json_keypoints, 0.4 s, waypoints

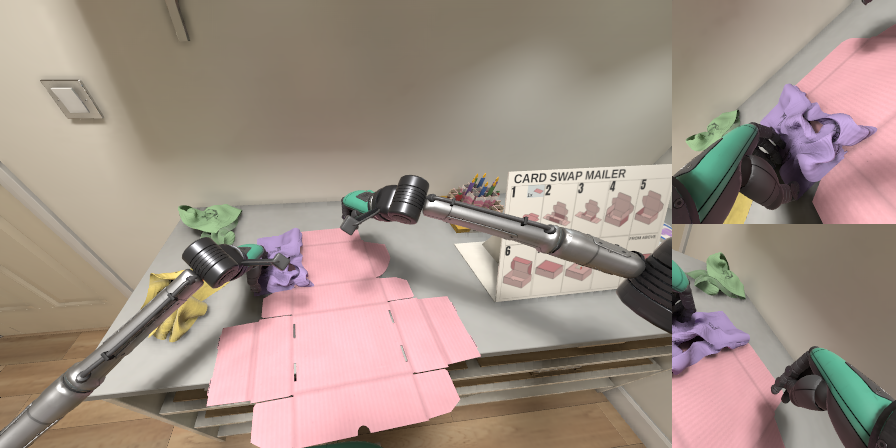R 568 -96 109, 23 2 -97, 87 44 21, 0, tips 15 68 113, 25 45 124, 5 42 121, -13 51 122, -27 53 109. L 498 138 17, 1 1 -100, -100 5 -1, 43, tips 15 -19 124, 21 -87 125, 4 -68 125, -13 -63 122, -28 -90 109. Base. Head -6 33. Camera 150 -9 489, 75 -8 -66, -10 -99 1
{"right": {"points": [540.5, -99.3, 226.0, 559.0, -100.8, 107.0, 576.5, -92.1, 111.3], "thumb": [15.2, 67.9, 112.7], "index": [24.6, 45.5, 123.9], "middle": [4.6, 41.7, 120.9], "ring": [-12.6, 51.0, 121.9], "little": [-27.5, 52.9, 109.3]}, "left": {"points": [496.6, 137.3, 137.1, 466.7, 139.9, 16.7, 529.6, 136.6, 17.6], "thumb": [14.8, -19.4, 124.2], "index": [20.8, -86.8, 125.1], "middle": [3.9, -67.9, 125.3], "ring": [-12.5, -63.3, 122.1], "little": [-27.7, -90.1, 108.9]}, "base": [0.0, 0.0, 0.000], "head": [-0.102, 0.579]}

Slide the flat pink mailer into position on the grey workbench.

{"right": {"points": [540.9, -99.2, 225.6, 559.3, -100.7, 106.6, 576.8, -91.9, 110.9], "thumb": [17.7, 68.6, 112.8], "index": [19.7, 35.2, 118.7], "middle": [4.6, 43.0, 121.8], "little": [-27.4, 53.0, 109.3]}, "left": {"points": [497.2, 136.8, 135.2, 470.5, 139.2, 15.2, 524.5, 136.3, 15.3], "thumb": [14.8, -23.5, 124.2], "index": [21.4, -86.0, 125.3], "middle": [3.8, -59.5, 125.3], "ring": [-12.5, -53.5, 121.1], "little": [-27.5, -90.3, 109.0]}, "base": [0.1, 0.1, 0.000], "head": [-0.099, 0.579]}
